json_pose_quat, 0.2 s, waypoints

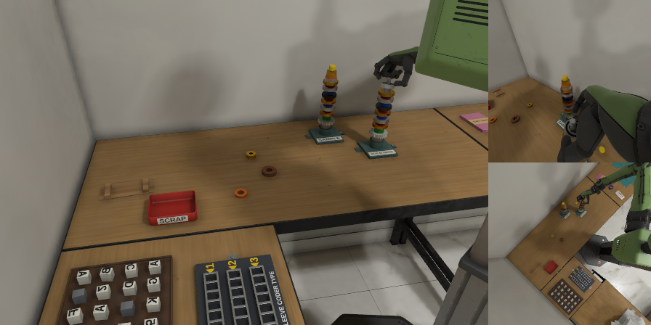R 396 -371 240, 7 61 -79, 99 -11 0, 32, tips 16 14 108, 16 78 109, 6 44 76, -10 41 65. Base. Camera -154 685 704, 63 -54 -56, -66 -75 -2
{"arm": {"position": [0.396, -0.371, 0.240], "rotation": [0.215, -0.703, -0.633, -0.242], "gripper": 0.032, "thumb": [0.016, 0.014, 0.108], "index": [0.016, 0.078, 0.109], "middle": [0.006, 0.044, 0.076], "ring": [-0.010, 0.041, 0.065]}, "base": [0.000, 0.000, 0.000]}

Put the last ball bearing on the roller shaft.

{"arm": {"position": [0.395, -0.369, 0.241], "rotation": [0.243, -0.712, -0.583, -0.306], "thumb": [0.015, 0.015, 0.108], "index": [0.016, 0.079, 0.109], "middle": [0.006, 0.044, 0.075], "ring": [-0.010, 0.041, 0.066]}}
